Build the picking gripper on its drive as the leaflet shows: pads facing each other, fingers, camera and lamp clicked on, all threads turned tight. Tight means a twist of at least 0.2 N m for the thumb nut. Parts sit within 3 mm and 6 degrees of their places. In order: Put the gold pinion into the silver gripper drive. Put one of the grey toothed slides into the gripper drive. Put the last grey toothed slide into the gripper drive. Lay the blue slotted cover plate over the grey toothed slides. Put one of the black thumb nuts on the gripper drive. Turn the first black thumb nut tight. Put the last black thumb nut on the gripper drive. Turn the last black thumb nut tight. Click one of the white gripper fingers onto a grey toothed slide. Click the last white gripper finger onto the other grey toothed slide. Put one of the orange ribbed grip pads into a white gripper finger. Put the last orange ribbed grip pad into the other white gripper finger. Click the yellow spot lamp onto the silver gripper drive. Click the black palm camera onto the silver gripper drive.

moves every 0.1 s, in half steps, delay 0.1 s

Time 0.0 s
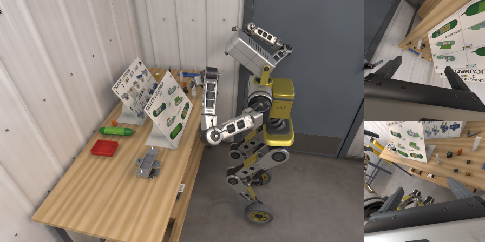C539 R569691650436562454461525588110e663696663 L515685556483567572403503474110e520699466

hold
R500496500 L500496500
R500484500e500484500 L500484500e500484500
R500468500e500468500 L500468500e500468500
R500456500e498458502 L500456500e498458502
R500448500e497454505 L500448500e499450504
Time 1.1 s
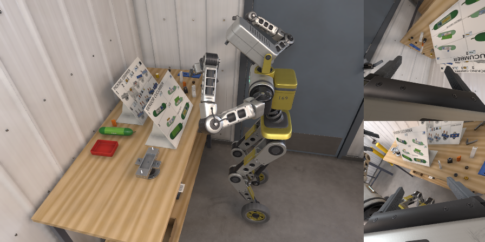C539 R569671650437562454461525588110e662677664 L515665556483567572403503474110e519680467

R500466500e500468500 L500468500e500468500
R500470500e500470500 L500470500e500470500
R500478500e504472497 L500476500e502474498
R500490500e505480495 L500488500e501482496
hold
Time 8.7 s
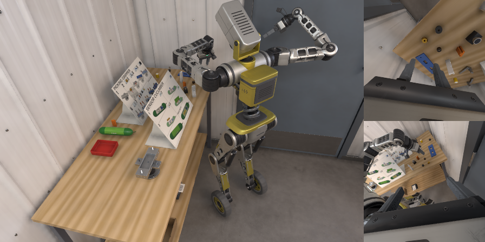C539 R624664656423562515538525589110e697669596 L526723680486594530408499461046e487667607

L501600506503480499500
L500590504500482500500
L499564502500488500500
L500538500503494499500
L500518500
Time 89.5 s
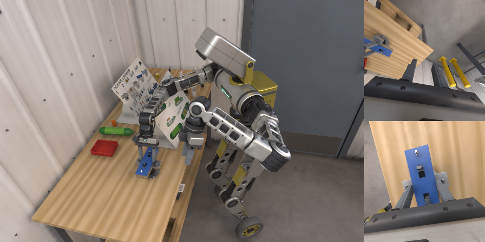C539 R441737469492594466403501526057e469688555 L492676411473595482520487403039e564658394

hold
hold
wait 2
R500486500 L512500502500496500506
R499468502 L528500505502488501500
R498442506503500503500 L550498509504480501500
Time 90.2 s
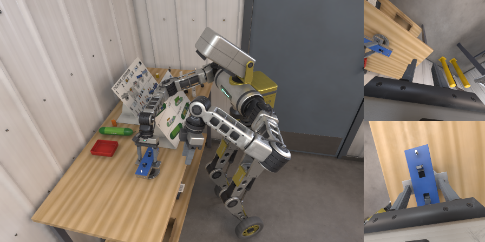C539 R441736468492594466403501526070e469687555 L493676412473595482521487403045e564658394

R497422509506502506500 L570496512506472502500
R495408521507502511500 L582496514508466503500
R494408536507502511500 L584496514508466503500
R494426542507502509500 L571496514506472502500e550500502
R493446544506502508500 L556498511504476501500e551490505
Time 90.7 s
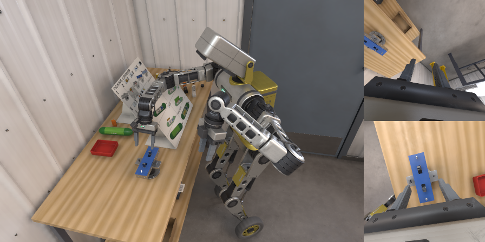C539 R440712475484594471404492528070e467674560 L514675415476595480548494413045e579661393

R493454546504502508500 L550498509504478499500e545492505
R494454559506502506500 L542498508503484499500e536492506
R497450577508502507500 L532500505502488501500e530496506
R503450588506500506500 L518500502502492501500e518498504
R513454591507500505500
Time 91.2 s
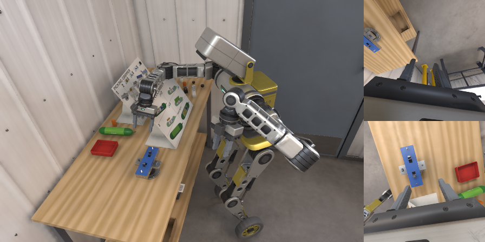C539 R438700489477594476406484529070e466668570 L524674417478595479561496421045e587660394

R519458591508502503500
R524458591506502500500 L500500500
R527458592506500500500
R530460591509500499500
R533462590508502501500e528474571
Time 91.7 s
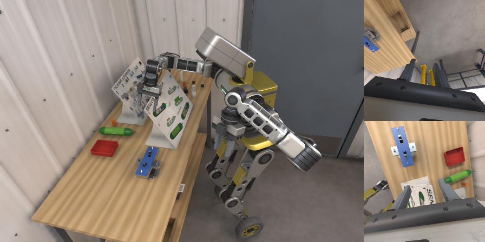C539 R444688515474595482406479528070e469663591 L525675417479595479562497422045e588660394

R533462590508502501500e538462574
R533464588508500503500e543464572
R531468581508500503500e540478562
R523476561506502502500e531486545
R514484539e526484530 L500500500
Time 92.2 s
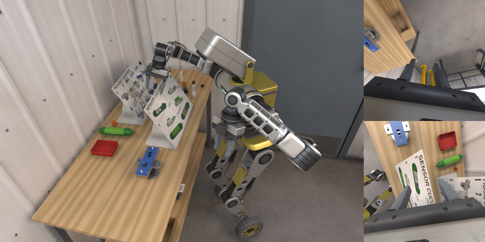C539 R453678539471595488407475527070e479656610 L525674417479595479562497422045e588660395

R508492520502500501500
hold
hold
hold
hold
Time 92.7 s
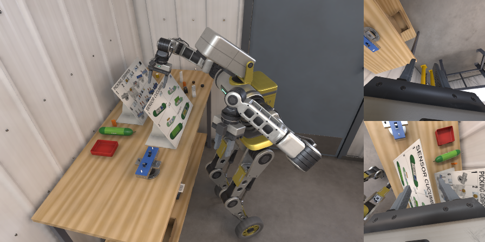C539 R455675545470595490408474528070e483654615 L525674417479595479562497422045e588660395

hold
B500500498
B500500494
B500500489
B500500484
B500500479
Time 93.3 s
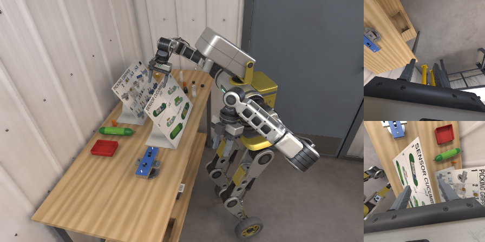C539 R455675546470595491408474529070e484654616 L523674418478595479561497421045e586660394

B500500474
R499500502 L498500501 B500500469
B500500464
B500500460
B500500456
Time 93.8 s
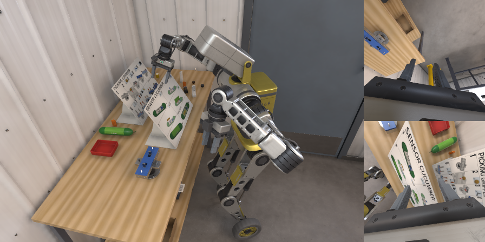C539 R459675561469595494412474540070e498654627 L510674425476595482551497414045e568659393

B500500452
B500500447
B500500443
B500500440
B500500437
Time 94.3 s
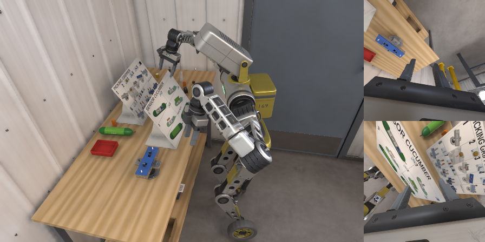C539 R468675580468595500421474555070e516654637 L494674437473595487534496406045e547659395

B500500433
R502500502 B500500430
B500500427
B500500425
B500500423
